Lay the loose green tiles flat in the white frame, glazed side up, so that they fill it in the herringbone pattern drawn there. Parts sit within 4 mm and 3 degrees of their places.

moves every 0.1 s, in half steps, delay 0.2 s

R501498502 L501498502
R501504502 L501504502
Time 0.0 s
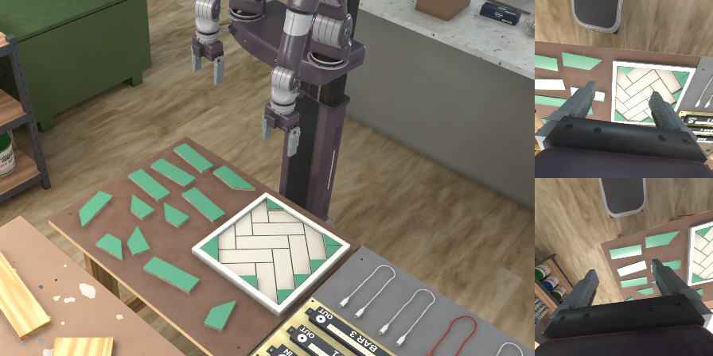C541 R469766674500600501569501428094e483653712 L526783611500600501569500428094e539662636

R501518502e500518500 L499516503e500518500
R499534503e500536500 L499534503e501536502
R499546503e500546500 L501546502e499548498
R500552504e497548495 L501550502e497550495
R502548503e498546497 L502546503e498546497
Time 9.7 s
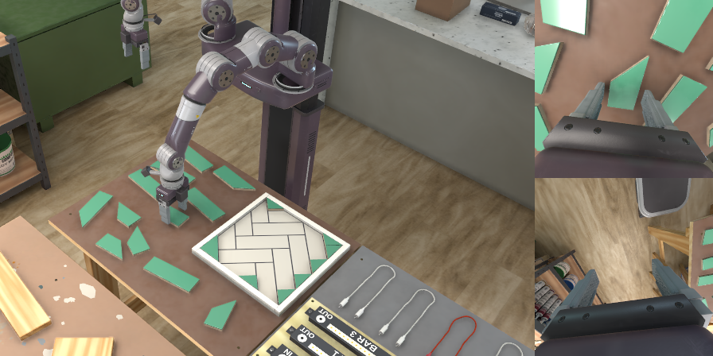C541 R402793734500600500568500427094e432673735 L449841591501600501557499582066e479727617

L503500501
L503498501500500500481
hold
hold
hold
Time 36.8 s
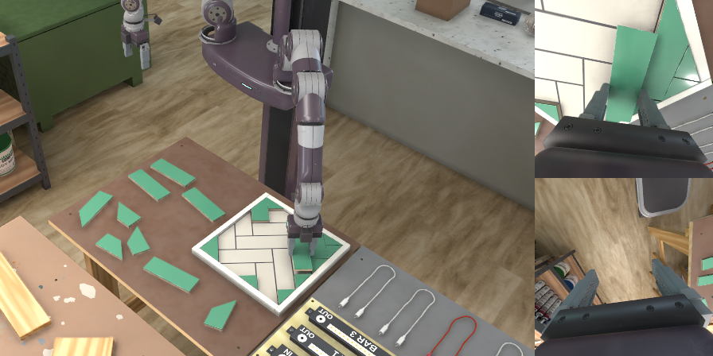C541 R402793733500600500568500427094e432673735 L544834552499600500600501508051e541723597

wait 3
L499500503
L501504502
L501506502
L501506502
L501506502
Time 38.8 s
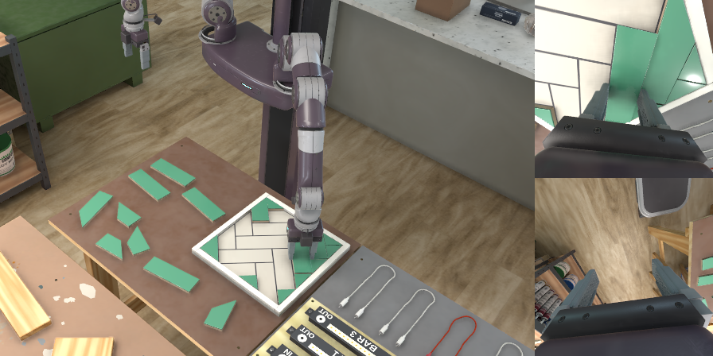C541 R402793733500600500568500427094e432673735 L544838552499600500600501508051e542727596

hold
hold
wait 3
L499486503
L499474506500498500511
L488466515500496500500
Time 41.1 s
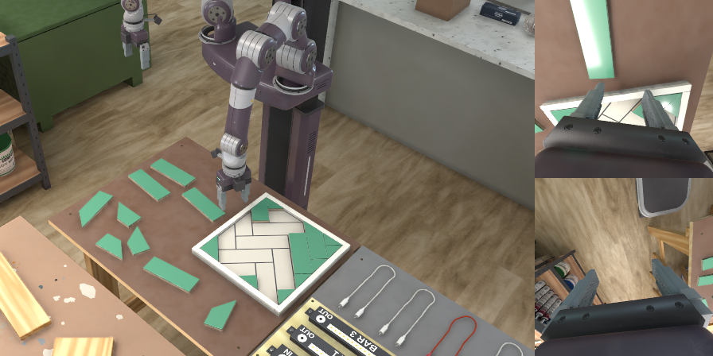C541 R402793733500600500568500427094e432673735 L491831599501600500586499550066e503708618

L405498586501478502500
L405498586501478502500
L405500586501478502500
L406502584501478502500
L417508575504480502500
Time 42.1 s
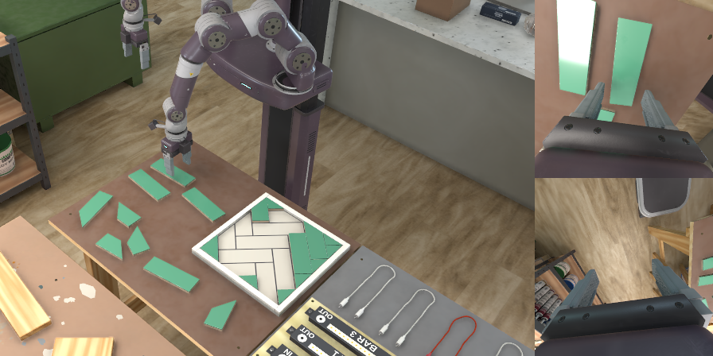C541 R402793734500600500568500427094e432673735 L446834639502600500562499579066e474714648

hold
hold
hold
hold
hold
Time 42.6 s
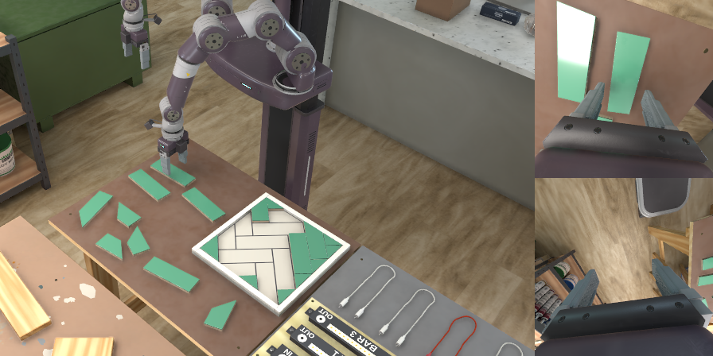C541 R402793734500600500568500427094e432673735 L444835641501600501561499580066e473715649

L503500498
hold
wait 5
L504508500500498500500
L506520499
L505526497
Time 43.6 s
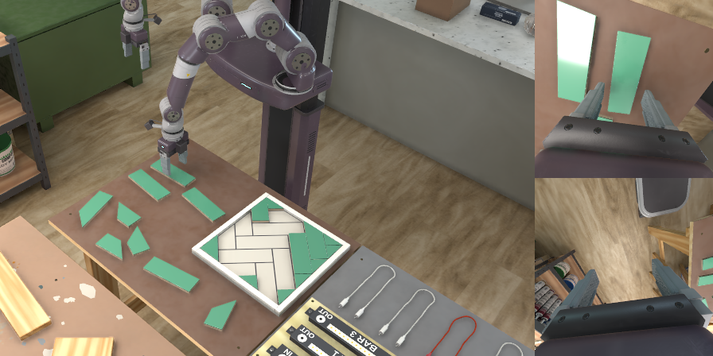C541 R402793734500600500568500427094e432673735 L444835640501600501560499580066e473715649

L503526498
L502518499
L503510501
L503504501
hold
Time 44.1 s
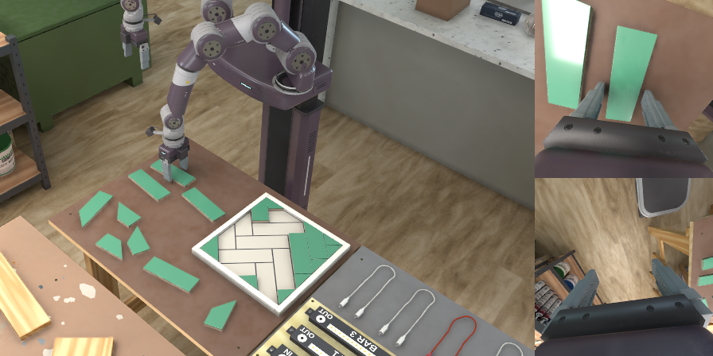C541 R402793734500600500568500427094e432673735 L445842640501600501560499580066e472721648

hold
L502498499500500500481
hold
hold
hold
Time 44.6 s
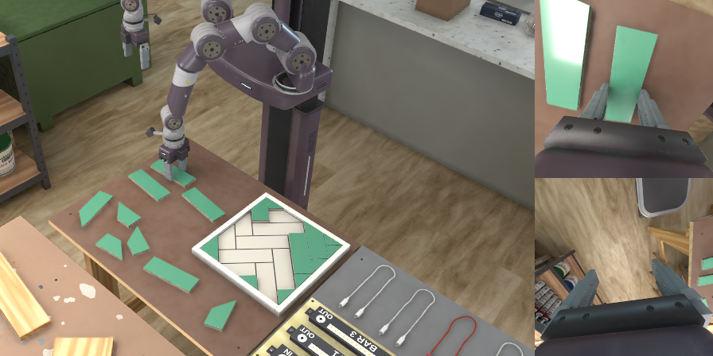C541 R402793734500600500568500427094e432673735 L445842640501600501560499580051e472721648

L503498501500500500494
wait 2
L503486501
L506472499
L515458491498496501500
L532452480500492500500
L553450465500488500500
L571456452500484500500
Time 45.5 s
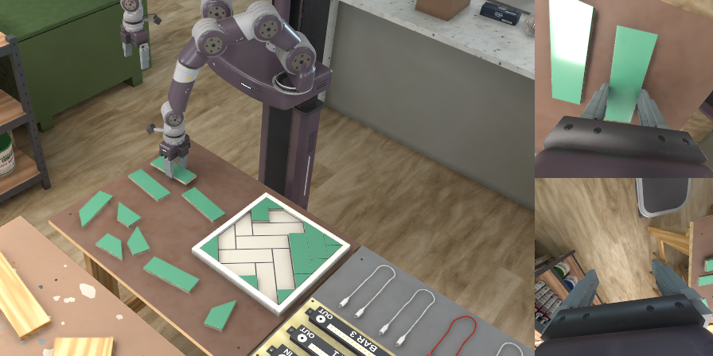C541 R402793734500600500568500427094e432673735 L446837639501600500559499581051e473717648

L588472441500480500500
L600490434499476498500
L605498431499476498500
Re498500501 L606498428500476500500e566494443
L607498430500476500500
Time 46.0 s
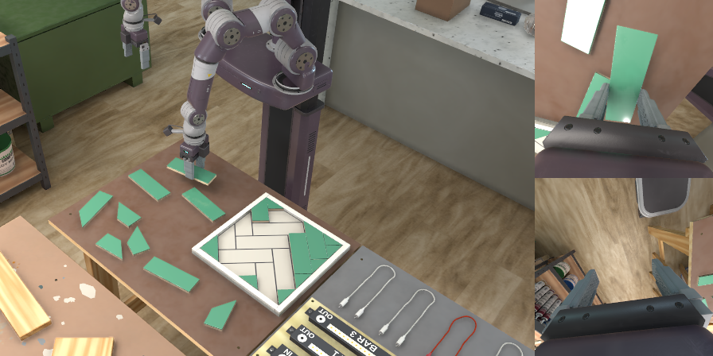C541 R402793734500600500568500427094e432673735 L465829627500600501546499589051e485706638

L607498430499474498500
L607500430499474498500
L605500431499476498500
L605498431499476498500
L607498430499476498500
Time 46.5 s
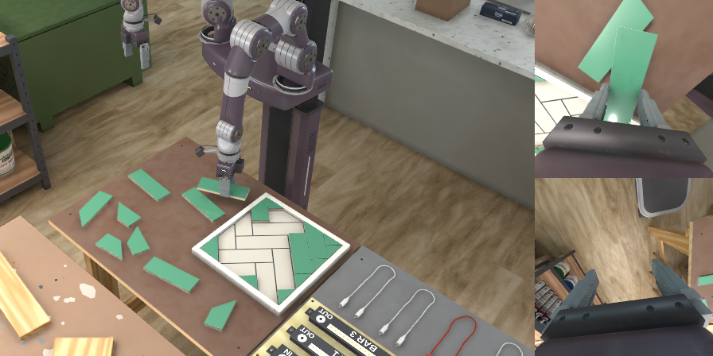C541 R402793734500600500568500427094e432673735 L492829608499600501525499597051e503704623

L605502431499476498500
L604506432499476498500
L596514439498478497500
L581520448496482498500
L557520463497486499500
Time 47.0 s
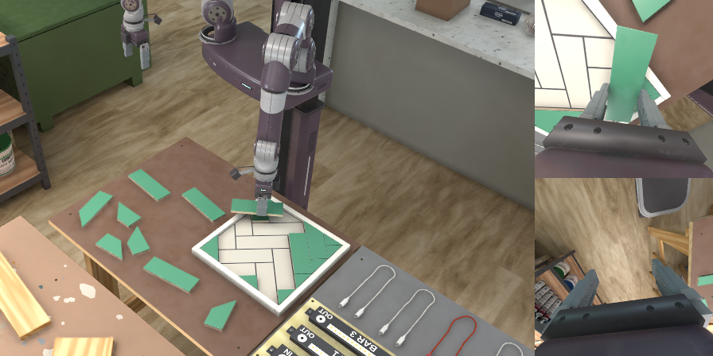C541 R402793733500600500568500427094e432673735 L518830590499600501503499600051e524706611

L536514475499492498500
L520506487499496498500
L508502498
L503498501
hold
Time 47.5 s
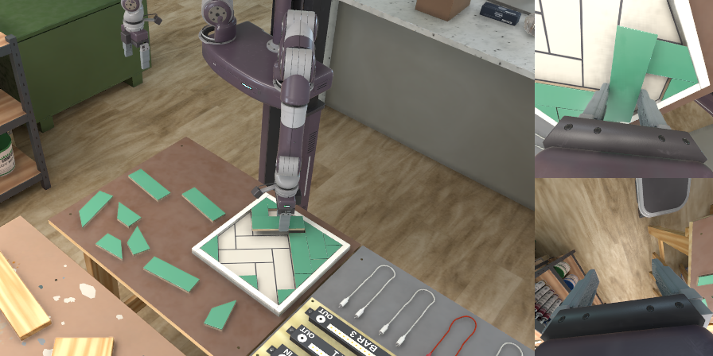C541 R402793733500600500568500427094e432673735 L532834581500600501492499600051e533712606

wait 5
L499498503
hold
hold
hold
hold
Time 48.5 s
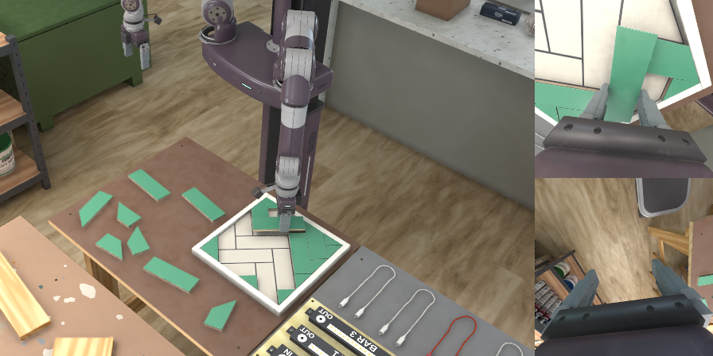C541 R402793733500600500568500427094e432673735 L532834581500600500492500600051e533712606

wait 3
L502502503
L500504504
L500506504
L501508502
L501508502
L503506501
L503502501
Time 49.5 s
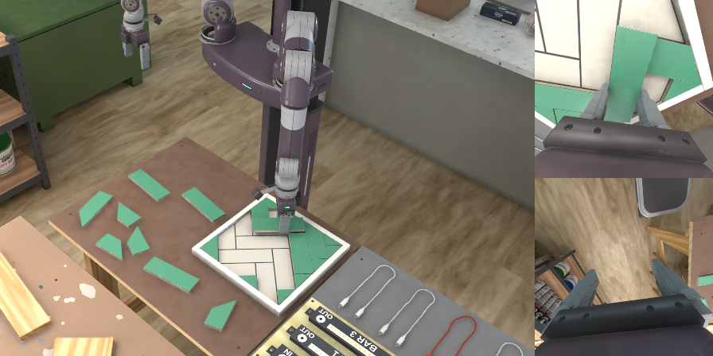C541 R402793733500600500568500427094e432673735 L532836582500600500492500600051e533713605

L504500500
hold
hold
L502498503
hold
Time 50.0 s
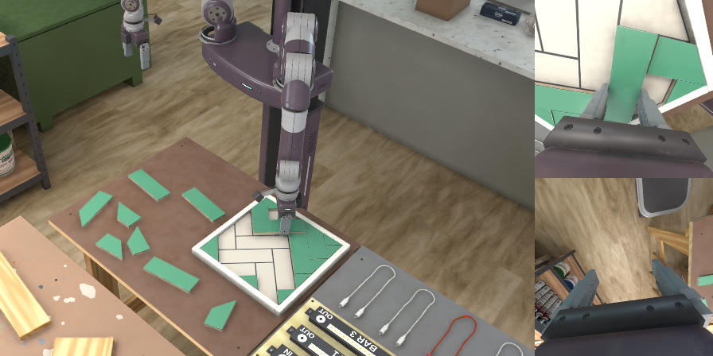C541 R402793733500600500568500427094e432673735 L532838581500600500492500600051e533715605

L501498502
hold
L501498502500500500510
L501498502500500500504
hold
hold
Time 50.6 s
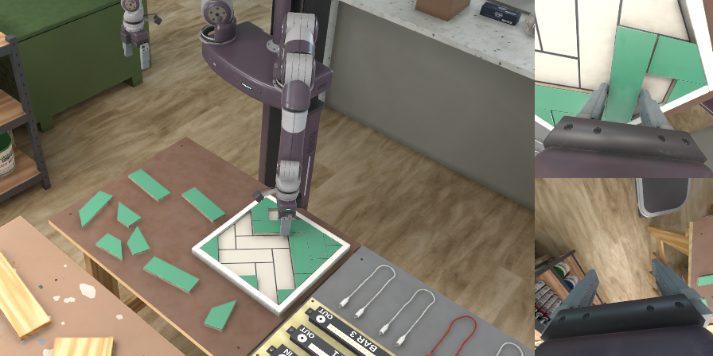C541 R402793733500600500568500427094e432673735 L532838581500600500492500600060e533715605

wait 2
L501486502
L498474504501500502511
L485466507501506502500
L469468514500514500500
L445478522500524500500
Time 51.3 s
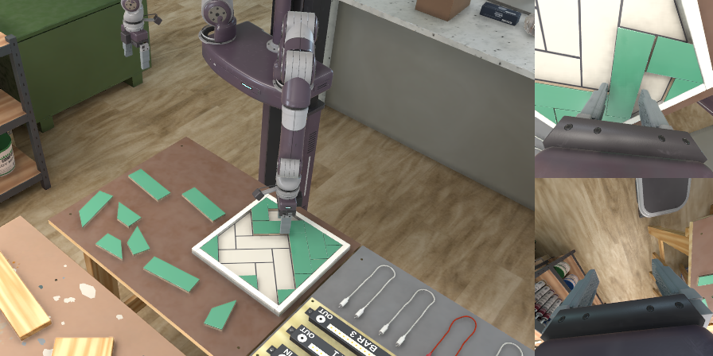C541 R402793733500600500568500427094e432673735 L532835581500600500492500600057e533713606

L425492530500532500500
L405498537500540500500
L393500540501546502500
L388500543501548502500
L389498545501548502500
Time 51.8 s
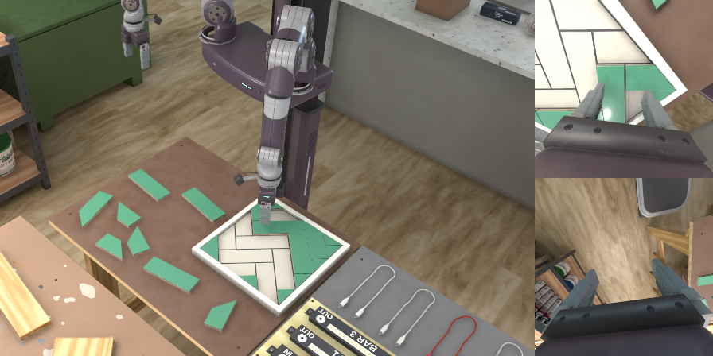C541 R402793733500600500568500427094e432673735 L516831587501600500516500599066e522708610

L389498545501548502500
L391500544501548502500
L399510538501544502500
L415520533501536502500
L439520523501526502500
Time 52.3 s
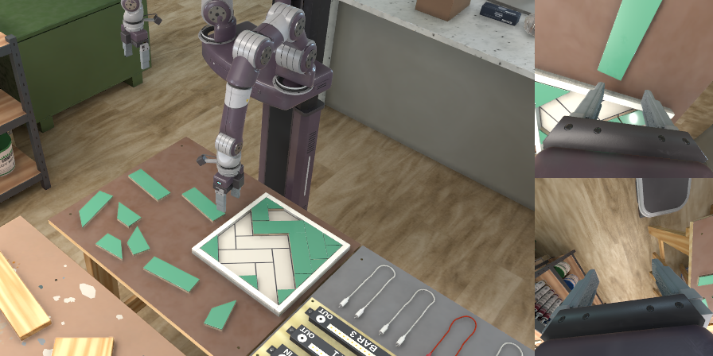C541 R402793734500600500568500427094e432673735 L487831598501600500556499583066e501709618

L462514514501516502500
L481508507500510504500
hold
L501500502
hold
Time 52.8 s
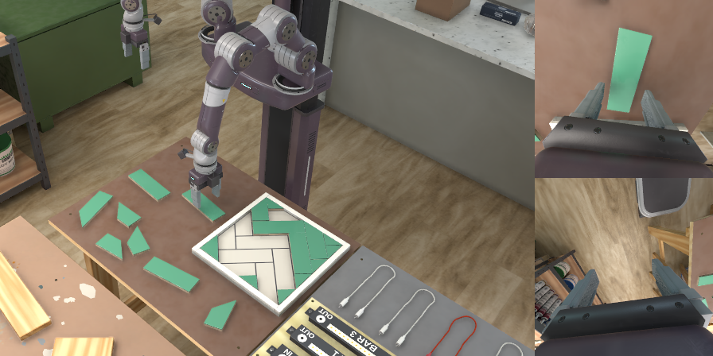C541 R402793734500600500568500427094e432672735 L472835603501600501573499569066e491714623

hold
L500510500
L501520502
L503526501
L503524501
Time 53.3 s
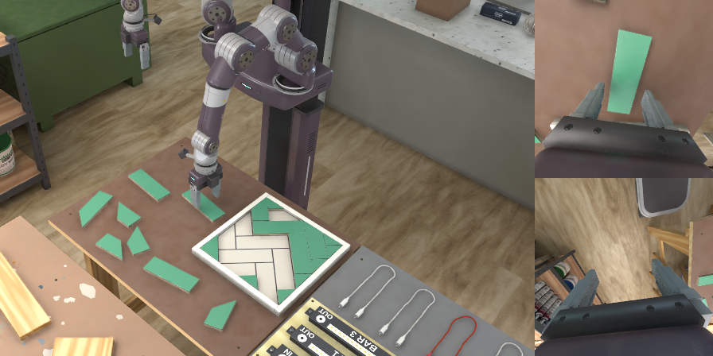C541 R402793734500600500568500427094e432673735 L472836604500600501573500568066e491714622

L502518499
L500510500
L501504502
hold
hold
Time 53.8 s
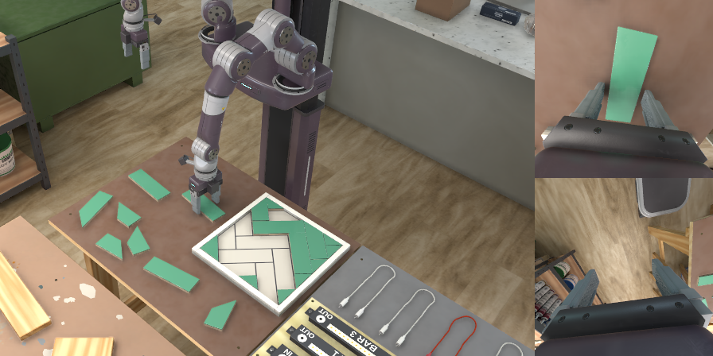C541 R402793734500600500568500427094e432673735 L472842604500600501573499568066e490719621

L502498499500502500481
hold
L503500501500500500500
hold
hold
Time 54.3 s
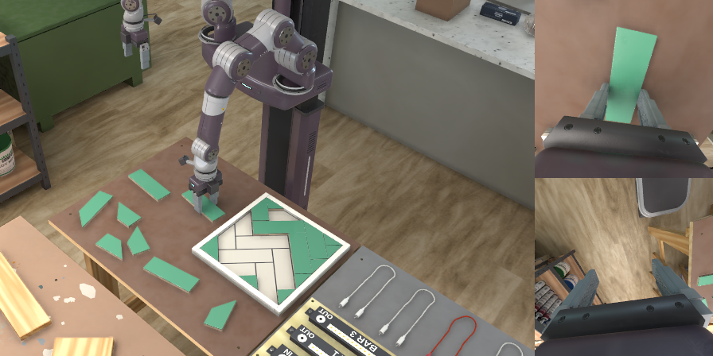C541 R402793734500600500568500427094e432673735 L472842604500600501574499568051e490720621

L501500502500500500494
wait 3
L503488501
L503474498
L512458488500504500500
L525450475500508500500
L541448456500512500500
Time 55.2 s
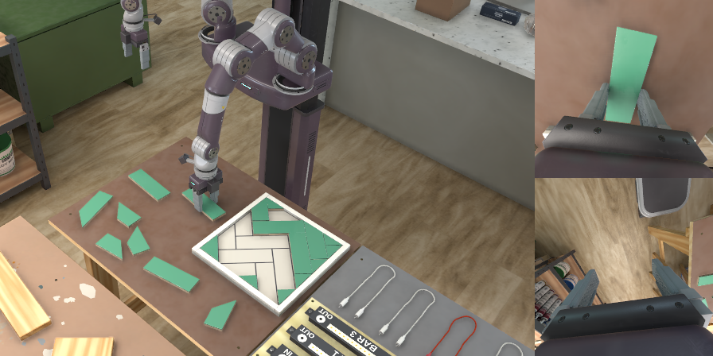C541 R402793733500600500568500427094e432673735 L472840604500600501573499568051e490718622

L557454439500516500500
L569472425500520500500
L579490419499524498500
L583498414499526498500
L582498412499526498500
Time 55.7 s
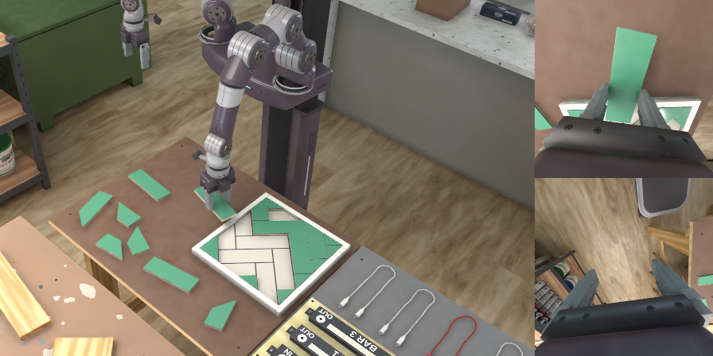C541 R402793734500600500568500427094e432673735 L484829591499600501581500558051e501709616

L582498412499526498500
L583498414499526498500
L583498414498526501500
L582498412498524501500
L582502412499524498500
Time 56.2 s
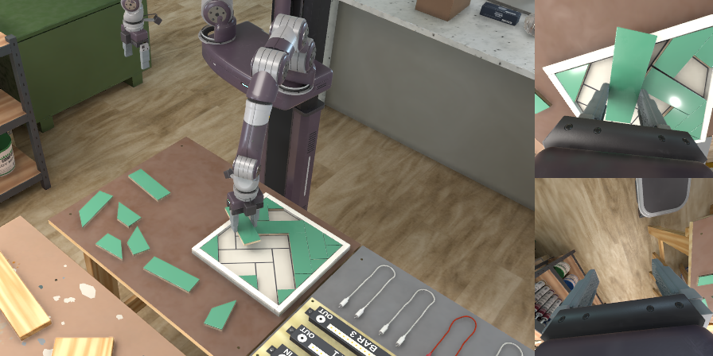C541 R402793733500600500568500427094e432673735 L505829568500600501593499537051e516713604

L580508416499526498500
L574516422497524499500
L563522435497520499500
L544520454497514499500
L527514472497508499500
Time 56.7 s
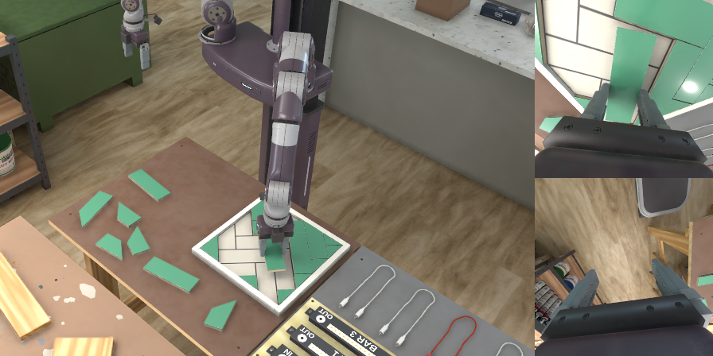C541 R402793733500600500568500427094e432673735 L525831546499600502599500515051e530725595

L513506487
L505500497500502500500
L501498502
hold
hold
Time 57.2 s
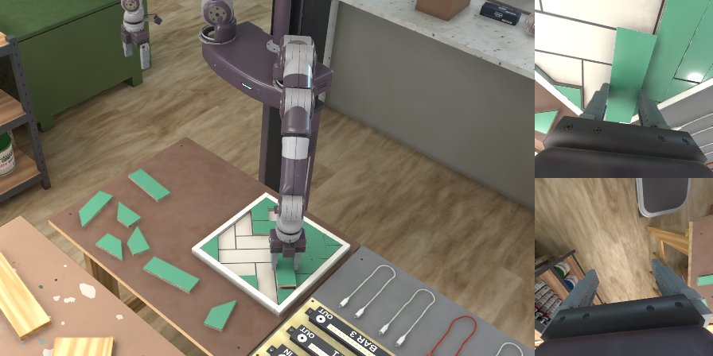C541 R402793733500600500568500427094e432673735 L532835539500600501600500508051e534734592

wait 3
L499498503
L499502503
L501506502
L501506502
L499508503
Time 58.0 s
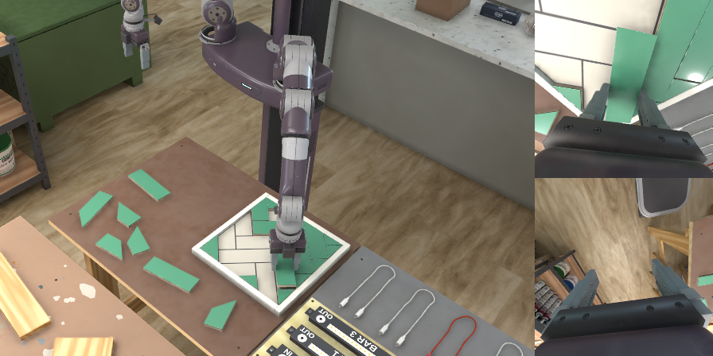C541 R402793733500600500568500427094e432673735 L532835539500600501600500508051e534734592

L501506502
L503502501
L504498500
L503498501
hold
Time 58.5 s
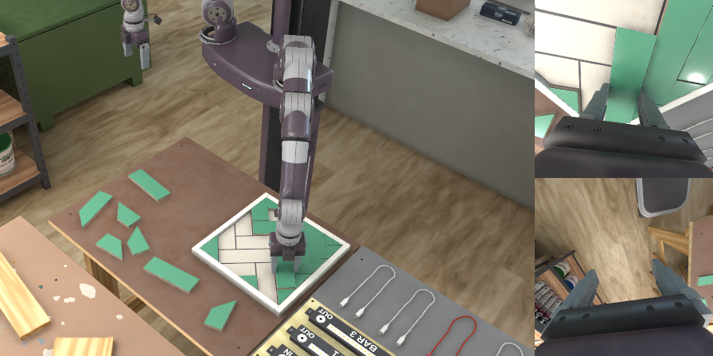C541 R402793733500600500568500427094e432673735 L532838538500600501600500508051e534737592

L501498502
hold
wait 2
L501498502500498500510
L501498502500498500504
hold
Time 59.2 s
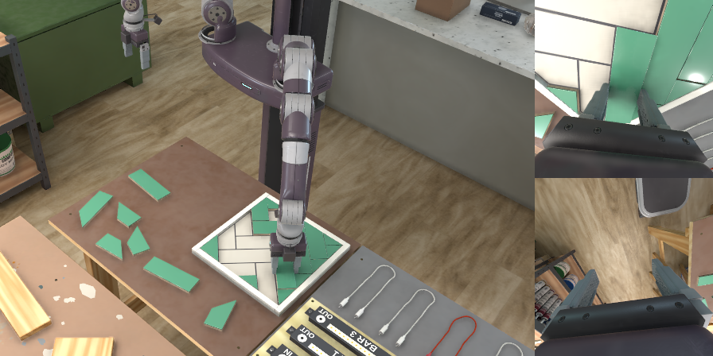C541 R402793733500600500568500427094e432673735 L532838538500600501600500508051e534737592

hold
hold
hold
L499484503
L499468503500500500511
L501450502
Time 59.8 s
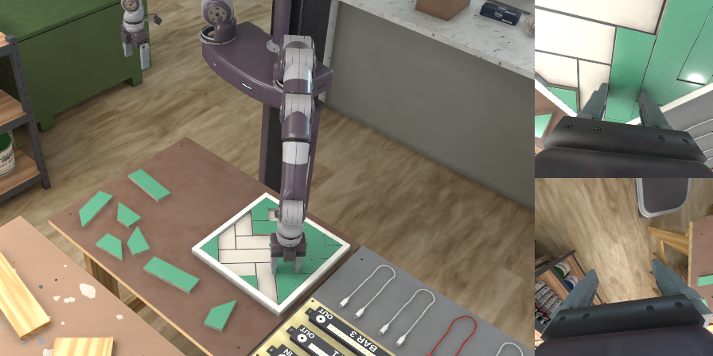C541 R402793733500600500568500427094e432673735 L533838538500600501600500509055e534737592

L501442502
L501448502
L499460503
L499478503
hold
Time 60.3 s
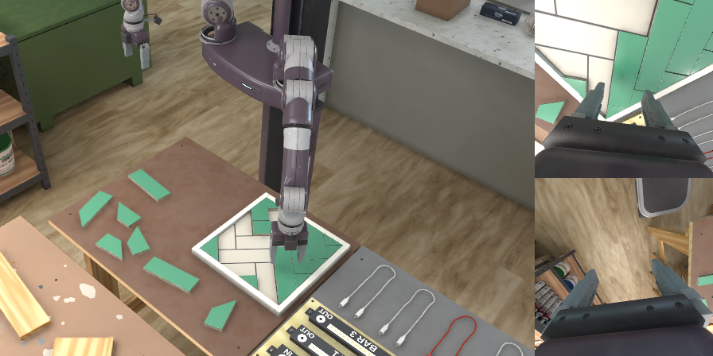C541 R402793733500600500568500427094e432673735 L533826538500600501600500509066e534728593

hold
L501498502
B500501501
B498507505
B493519514
B488533524
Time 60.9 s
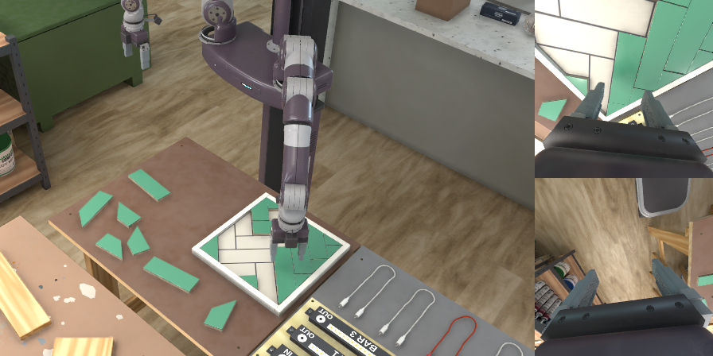C541 R402793733500600500568500427094e432673735 L533824538500600501600500509066e534726593

B484545532
B481553538
B479558541
B479557541
B481552538
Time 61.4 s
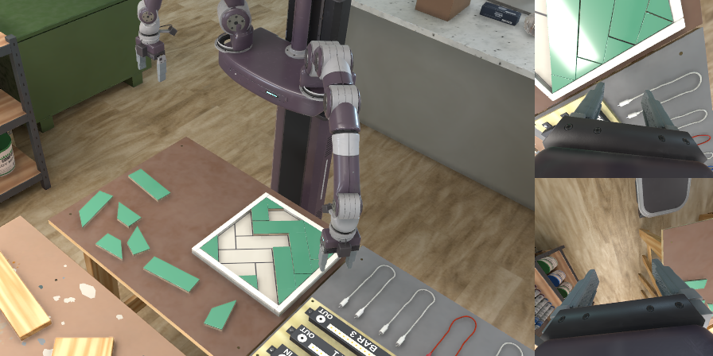C541 R421793711500600500575500434094e448672719 L572824531500600501598500519066e563726587

B484545533
B488534526
B492521516
B498508506
B508501500
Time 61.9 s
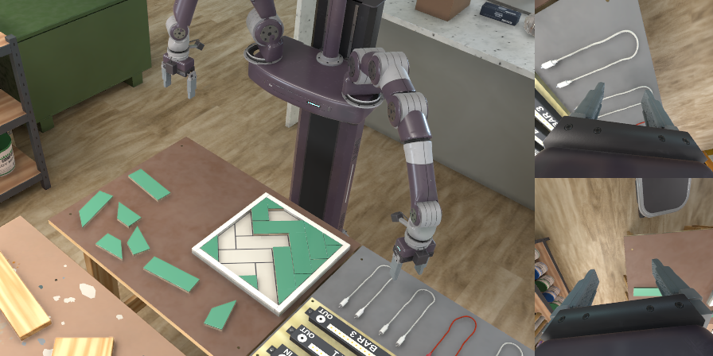C541 R447792688500600501583501444094e473673697 L618825528499600502595501531066e606725582

B521499499
B533500500
B543500500
B552500500
B558500499
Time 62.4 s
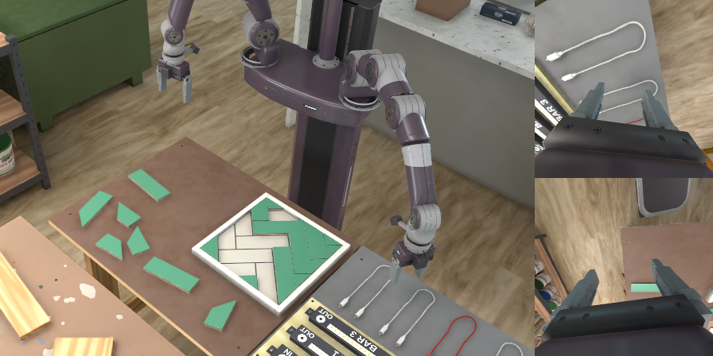C541 R440793681500600500583500444094e470673690 L612823521499600501595500531066e602726575

B560500499
B560500499
B558500500
B552500500
B544500500
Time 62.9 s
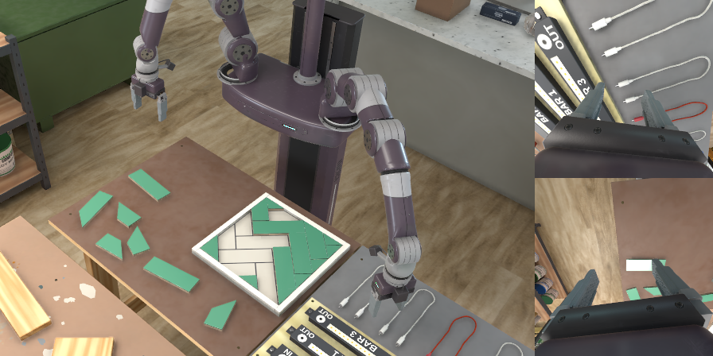C541 R423793654500600500583500444094e453673666 L594824494500600501595500531066e585726551

B533500500
B522500500
hold
hold
hold
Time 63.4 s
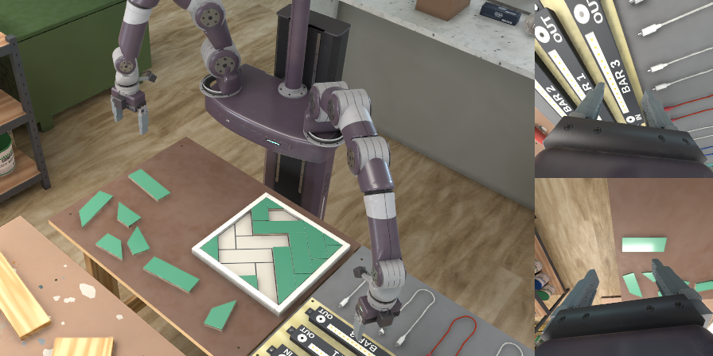C541 R412793639500600501583500444094e442672649 L584824478500600502595500531066e574725533

L483500506500504500500 B501500500
L458504508500508500500
L432508512500514500500
L413508518500518500500
L396510528500522500500
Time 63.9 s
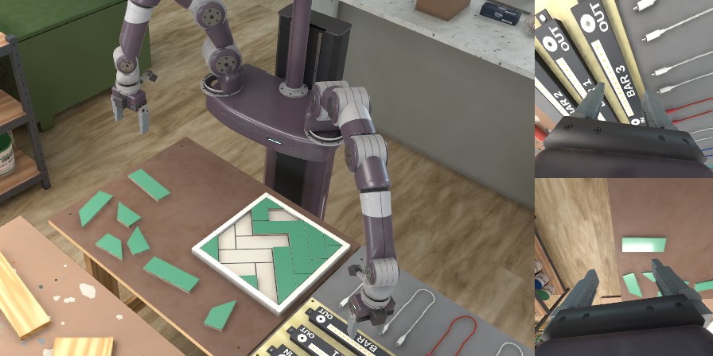C541 R413793639500600500583500444094e441673648 L579825480499600501596500527066e571725533

L382510533500524500500
L375512531500526500500
L373514530498526501500
L373514530501526502500
L373512530501526502500
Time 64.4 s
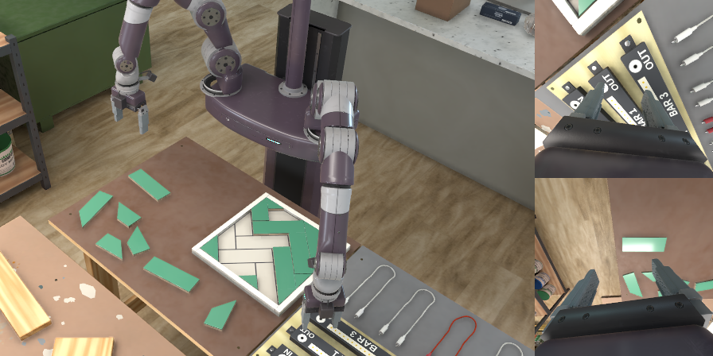C541 R413793639500600500583500444094e441672648 L549828487501600501600499506066e555721534

L375508529501528502500
L373504531499528503500
L375500531499526503500
L377500528500526500500
L389510526500524500500
